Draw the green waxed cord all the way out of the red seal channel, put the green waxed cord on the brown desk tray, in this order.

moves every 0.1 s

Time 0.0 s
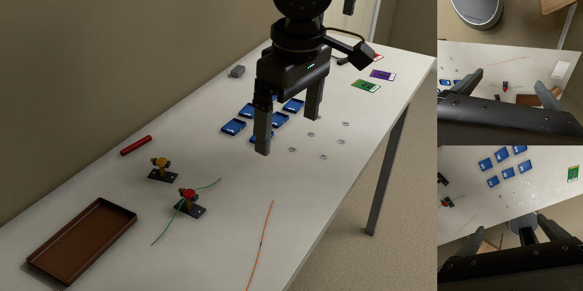C537 R555589476500600500568500574110e615497491 L522598389500600500432500426110e529507333

L500500500500500500460
L501501500502501501460
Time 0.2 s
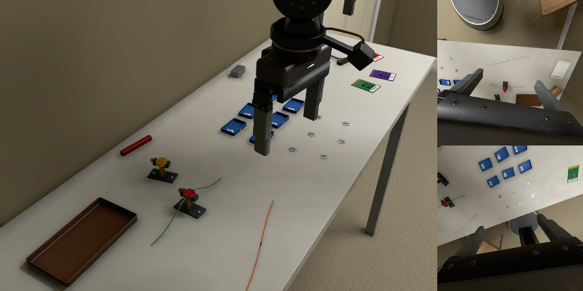C537 R555589476500600500568500574110e615497491 L522598390500600500432500426105e529507333

L501503500504502501460
L501505501508504502460
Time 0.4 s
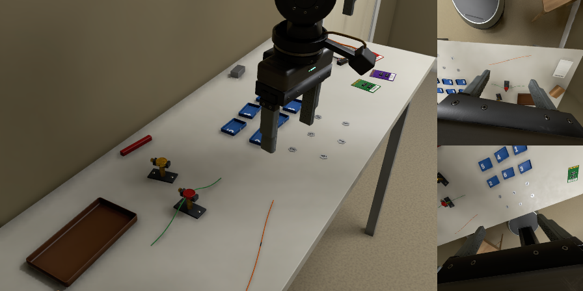C537 R555589476500600500568500574110e615497490 L522599390499600504431502428076e530508331

L501508501512505504460
L501510501515506505461
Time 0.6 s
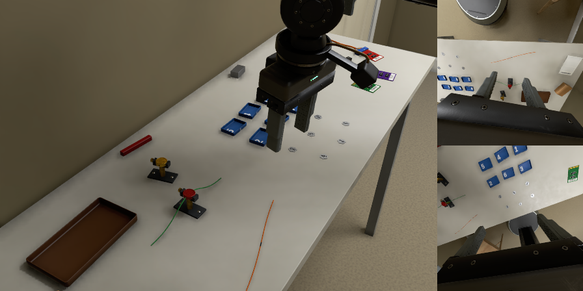C537 R555589476500600500568500574110e615497490 L523601390496599514428507431047e531514324

L501511502516507506500
L501511503517508506500
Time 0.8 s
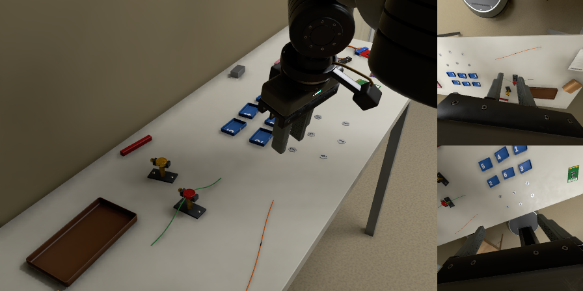C537 R555589475500600500568500574110e615497490 L523603390493596526424512436030e534525315

L501511504517508506500
L500511505517508506500e527583475
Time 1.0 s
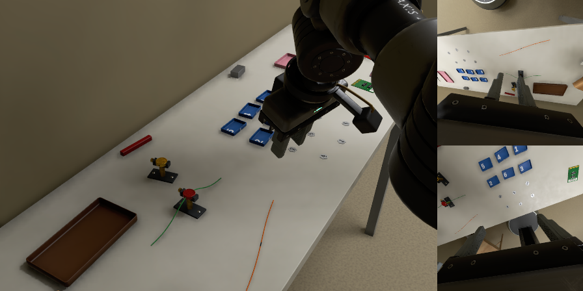C537 R555589475500600500568500574110e615497491 L523605391492592538420517443030e539543307

L499511505517507505500e531573482
L498512504516507505500e535559483
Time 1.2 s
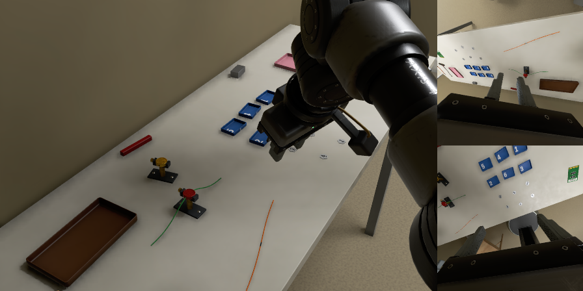C537 R555589476500600500568500574110e615497491 L522607392491586550416521449030e545558303

L496511504516507506500e536556489
L495511505515507506500e532551496
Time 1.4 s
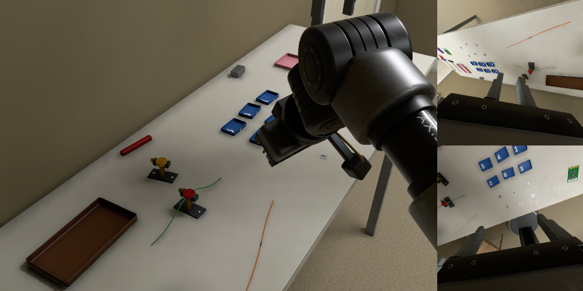C537 R555589476500600500568500574110e615497491 L521610393490580560413522456030e553570301

L493512506514508506500
L492513506507511505500
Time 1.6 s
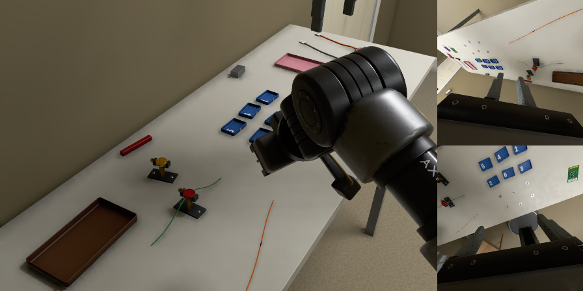C537 R555589475500600500568500574110e615497490 L520613394492573568409523464030e558579301

L492513505497513505500
L490513506491514505500
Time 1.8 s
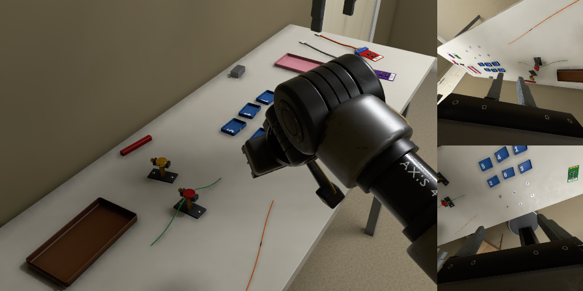C537 R555589475500600500568500574110e615497490 L518615395496576565405518473030e556578302

L487515507489515505500
R501500501 L486514507490513504500
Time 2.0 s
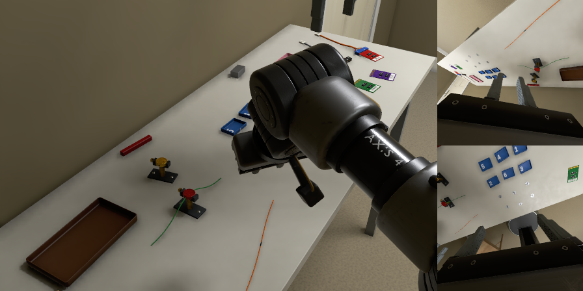C537 R555589476500600500568500574110e615497490 L515619397500581559402513482030e549571304

L486511506492510503500
L487510505493508503500
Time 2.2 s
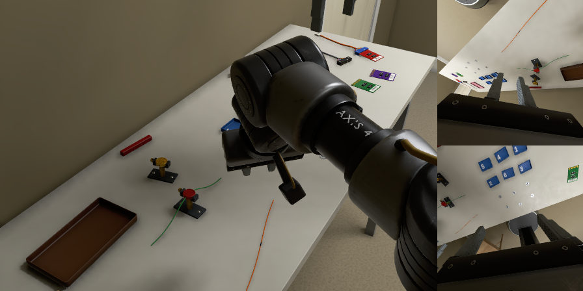C537 R555589476500600500568500574110e616497491 L513621398502584555401510488030e543564307

L486509504493508503500e479489518
L484511506492509503500e480510526
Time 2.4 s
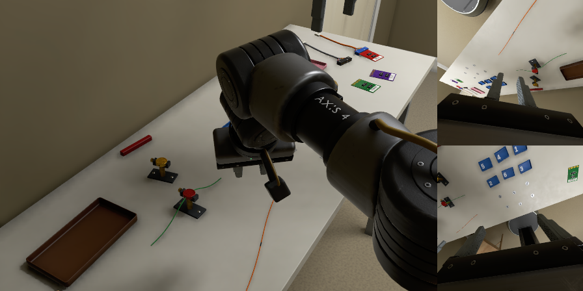C537 R555589476500600500568500574110e616497491 L509623399503586550400507494030e539562311

L482513508492511504500e480522533
L480515510491513504500e479523539
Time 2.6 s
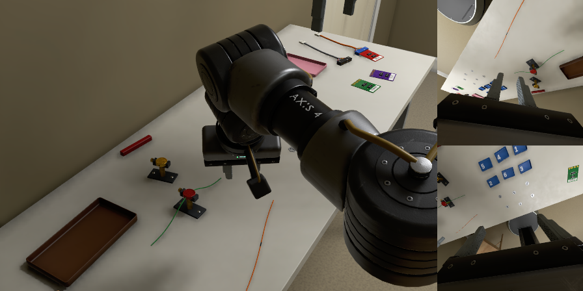C537 R555589476500600500568500574110e616497491 L506626401505589545400505502030e535566317

L478517511489514504500e476513542
L477517512488514505500e474499542
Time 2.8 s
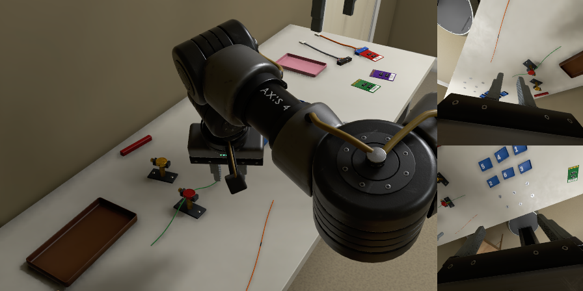C537 R555589476500600500568500574110e615497491 L501630403507593537401502512030e530569326

L476517512488515505500e475490541
L476516511488515505500e478487540
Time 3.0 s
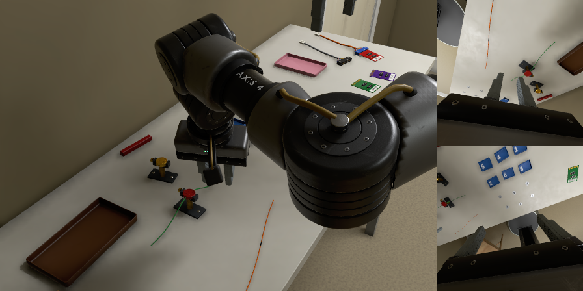C537 R555589476500600500568500574110e616497491 L496633406507596529403501523030e525568334

L476516510489515505500e480489542
L475516510489514506500e483490542
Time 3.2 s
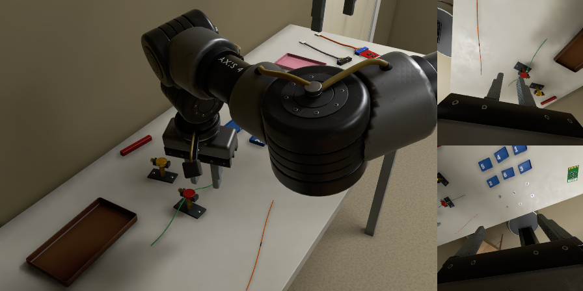C537 R555589476500600500568500574110e616497491 L491637408507598521406499533030e521565343

L475517510488514506500e485491545
L475516511489514505500e488492546
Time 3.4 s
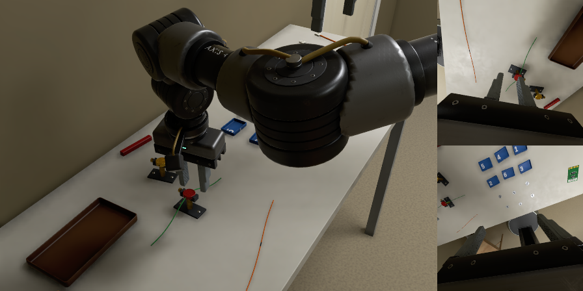C537 R555589476500600500568500574110e615497491 L485640410504599512410499543030e518563352

L477515510490513505500e491494543
L482512508492511504500e494494536
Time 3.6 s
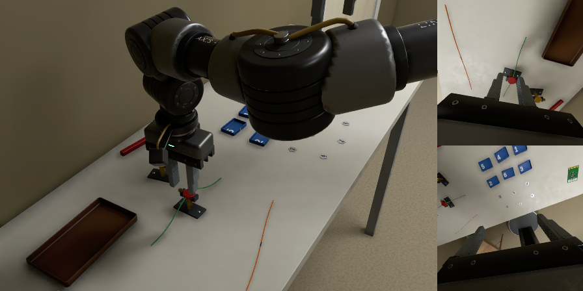C537 R555589476500600500568500574110e615497491 L480643412502600505414499551030e516561362

L488509506494508503500e496495527
L493505504496504502500
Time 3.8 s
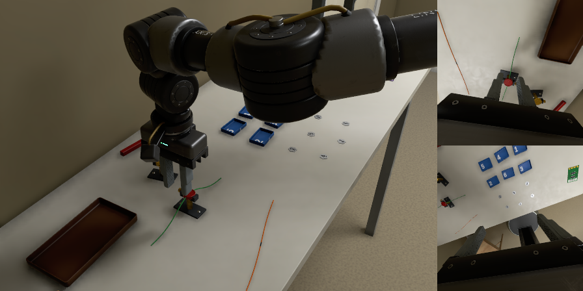C537 R555589476500600500568500574110e615497491 L478645413501600501417500556030e515560368

hold
hold
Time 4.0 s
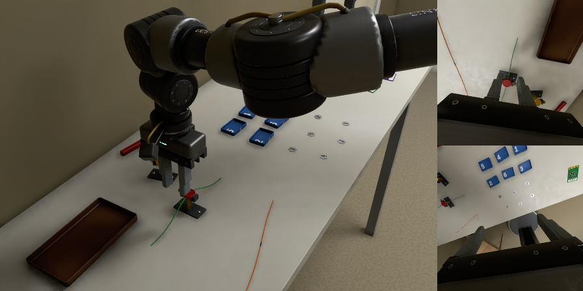C537 R555589476500600500568500574110e615497491 L478645413500600500417500556030e515560370

hold
L500500500
L500502500500500500495
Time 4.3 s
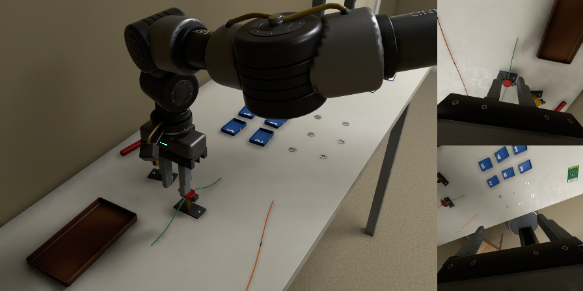C537 R555589476500600500568500574110e615497491 L478645413500600500417500556030e515560370

L500509500
L500517500e501504504
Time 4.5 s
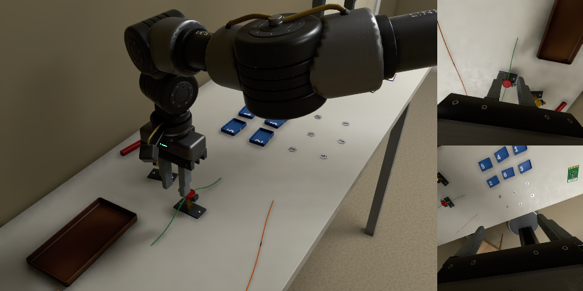C537 R555589476500600500568500574110e616497491 L478646413500600500417500556028e515561370

L500524500e501506507
L500526500
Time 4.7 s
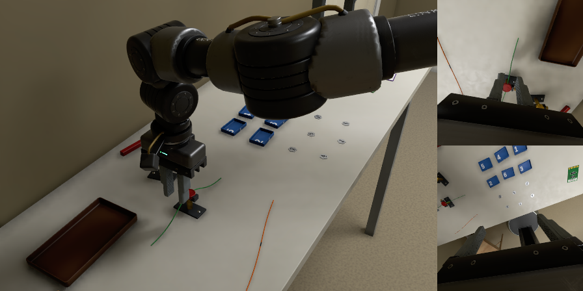C537 R555589476500600500568500574110e616497491 L477651413500600500417500556025e515562372

L500524500
L500519500
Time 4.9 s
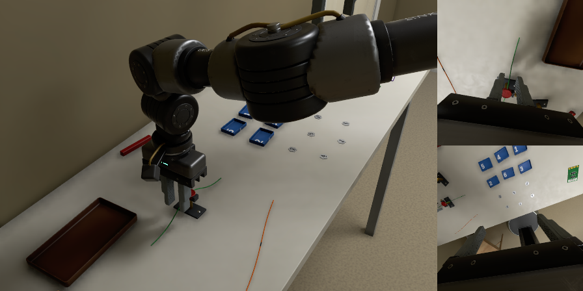C537 R555589476500600500568500574110e615497491 L477657413500600500417501556025e516565373

L500510500
hold
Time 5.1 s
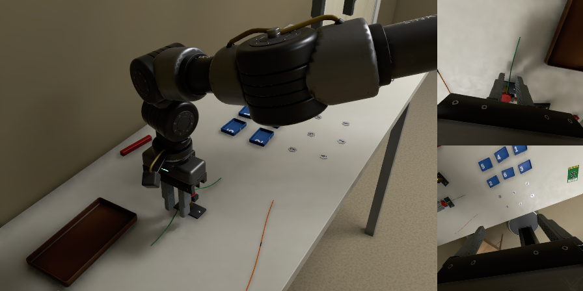C537 R555589476500600500568500574110e615497491 L477659413500600500417500556025e517566374

L500500500
L500500501500500501475
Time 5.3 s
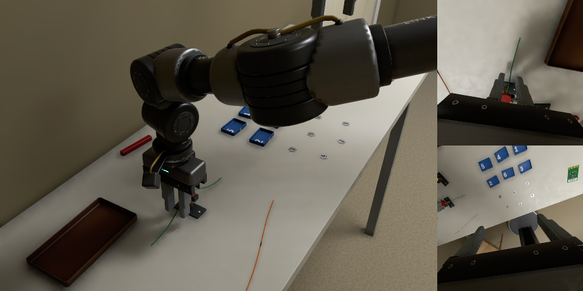C537 R555589476500600500568500574110e615497491 L477659413500600500417500556025e517566374

hold
L500499500500500500500
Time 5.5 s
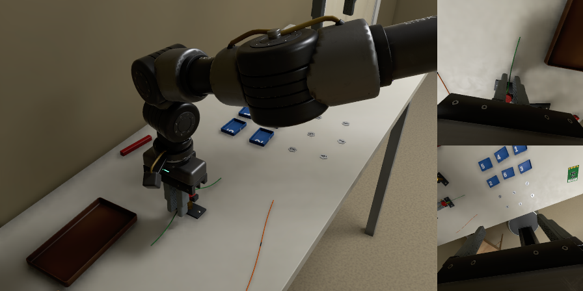C537 R555589476500600500568500574110e615497491 L477659413500600500417500556006e517566374

hold
hold
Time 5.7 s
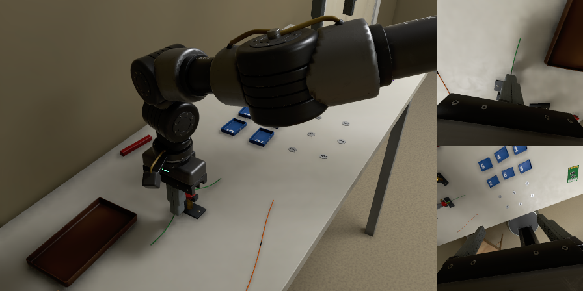C537 R555589476500600500568500574110e615497491 L477659413500600500417500556000e517566374

hold
L496498493498500501500
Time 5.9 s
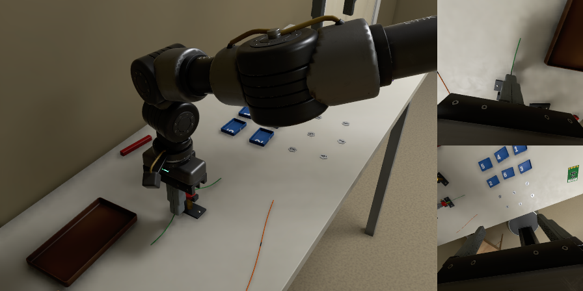C537 R555589476500600500568500574110e615497491 L477659413500600500417500556000e517566374

L491495486496500503500
L488494481494500504500
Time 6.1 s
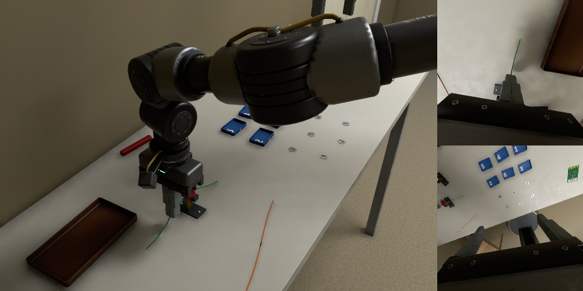C537 R555589476500600500568500574110e615497491 L475658409497600496417500556000e516565373

L487495479494500504500
L487496479493500505500
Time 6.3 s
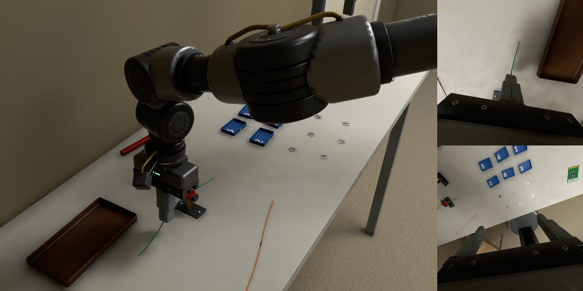C537 R555589476500600500568500574110e615497491 L472657405494600492417500556000e516564373

L487498479492500505500
L485498478491500506500
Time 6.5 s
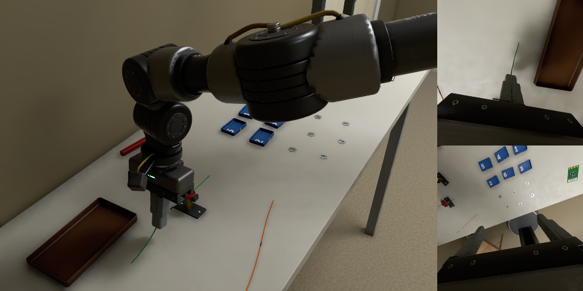C537 R555589476500600500568500574110e615497491 L469657400491599486417500556000e516564373

L484499476491500506500
L483499475491500506500
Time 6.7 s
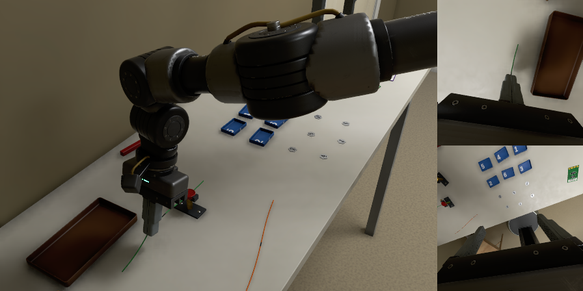C537 R555589476500600500568500574110e615497491 L465657395486597480417500556000e516564373

L483499473490500506500
L482498473490500507500
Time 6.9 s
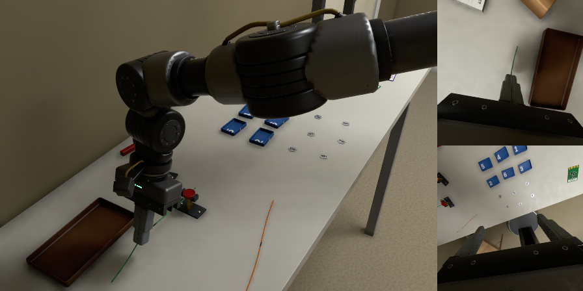C537 R555589476500600500568500574110e615497491 L462656390482595473417500556000e516564374

L483498474491500507500
L486499478492500505500
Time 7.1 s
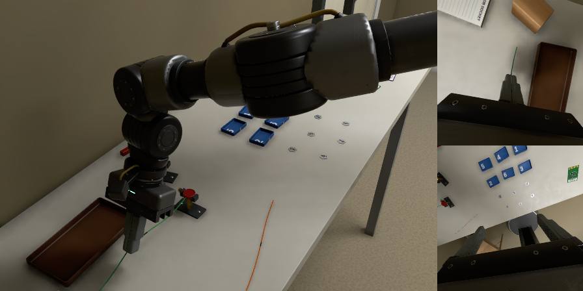C537 R555589476500600500568500574110e615497491 L458656384478592467417500556000e516564375

L490499483494500504500
L495499492
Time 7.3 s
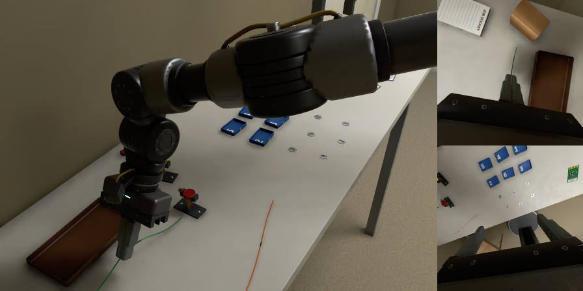C537 R555589476500600500568500574110e616497491 L456656381476590464417500556000e516565375

hold
hold
hold
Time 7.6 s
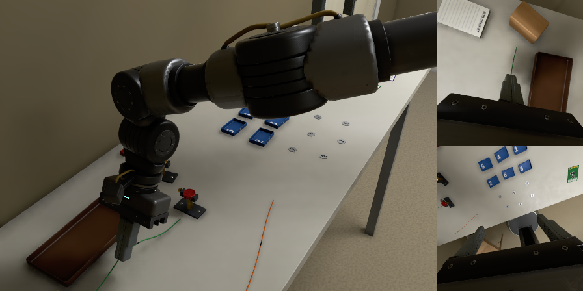C537 R555589476500600500568500574110e615497491 L456656381475590464417500556000e516565375

hold
L497492502500500501500
L495482503501501503500
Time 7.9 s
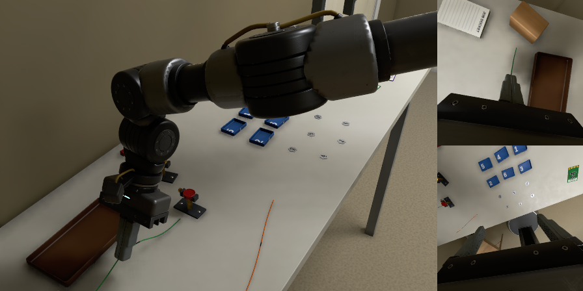C537 R555589476500600500568500574110e615497491 L456655382475590464417499556000e516564375

L492470505502501505500
L489462507502501507500
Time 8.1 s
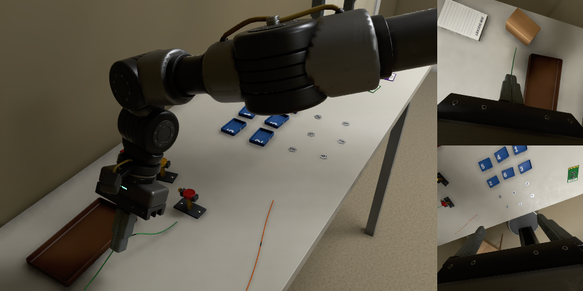C537 R555589476500600500568500574110e615497491 L454649382471589465418496557000e515561371

L487457509502501508500
L486455510503502509500
